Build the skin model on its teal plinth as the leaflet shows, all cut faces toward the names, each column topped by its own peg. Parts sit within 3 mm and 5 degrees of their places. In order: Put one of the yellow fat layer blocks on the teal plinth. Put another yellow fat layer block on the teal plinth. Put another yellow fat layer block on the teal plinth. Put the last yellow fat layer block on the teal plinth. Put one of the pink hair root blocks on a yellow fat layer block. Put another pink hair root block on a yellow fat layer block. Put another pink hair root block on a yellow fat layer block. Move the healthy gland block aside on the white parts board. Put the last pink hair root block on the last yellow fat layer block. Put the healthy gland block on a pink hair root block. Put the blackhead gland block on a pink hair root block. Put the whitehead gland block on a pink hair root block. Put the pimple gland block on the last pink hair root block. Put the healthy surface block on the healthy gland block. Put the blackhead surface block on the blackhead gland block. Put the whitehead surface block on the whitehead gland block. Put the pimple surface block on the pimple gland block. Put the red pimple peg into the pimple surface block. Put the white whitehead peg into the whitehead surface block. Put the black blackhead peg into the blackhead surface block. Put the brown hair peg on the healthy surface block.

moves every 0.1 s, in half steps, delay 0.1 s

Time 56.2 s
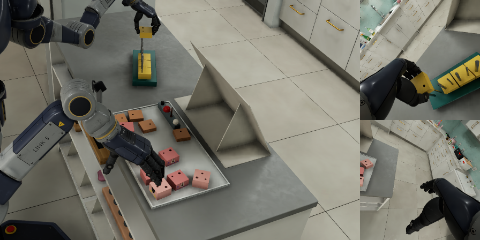C539 R488698447500600500600500499096t515488623i521606624m504606625r487607622l472604602e412696414 L485751710500600500400500495047t515483624i521421625m504421625r487422622l472425609e425726650

L496514500
L498530498
L498546498
L498558500
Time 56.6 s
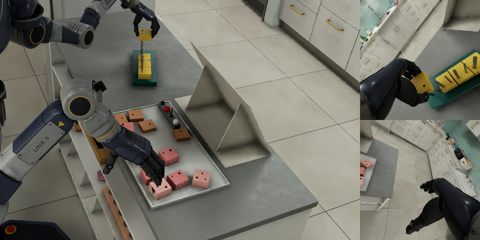C539 R488698447500600500600500499096t515488623i521606624m504606625r487607622l472604602e412696414 L485755710500600499400500497047t515483624i521421625m504421625r487422622l472425609e424727650

L498564500
L498564498
L498558498
L498542498
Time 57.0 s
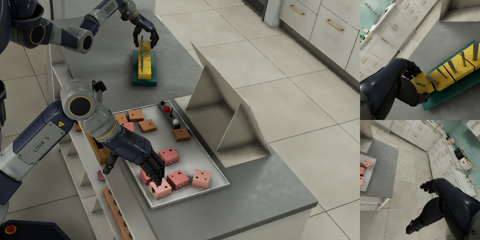C539 R488698448500600500600500499096t515488623i521606624m504606625r487607622l472604602e412696414 L485769710500600499400499497047t515483624i521421625m504421625r487422622l472425609e423732647

L498524500
L498510500
hold
hold
